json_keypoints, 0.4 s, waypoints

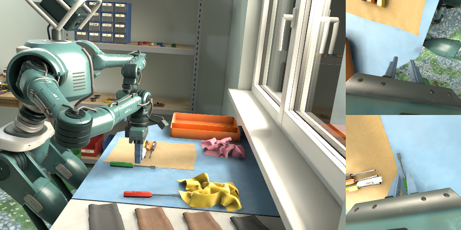R 372 -177 777, 1 1 -100, 0 -100 -1, 17. L 273 168 808, 1 0 -100, -100 0 -1, 31. Base. Camera 541 -1229 1242, -6 96 -28, 100 7 6
{"right": {"points": [370.9, -177.3, 896.7, 372.3, -158.3, 776.9, 372.3, -194.8, 776.6]}, "left": {"points": [271.3, 168.5, 928.2, 247.4, 168.3, 807.9, 297.9, 168.4, 808.4]}, "base": [0.0, 0.0, 0.000]}

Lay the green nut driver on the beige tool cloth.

{"right": {"points": [369.8, -181.1, 873.3, 371.2, -162.1, 753.4, 371.4, -198.7, 753.2]}, "base": [-0.2, 0.1, 0.000]}
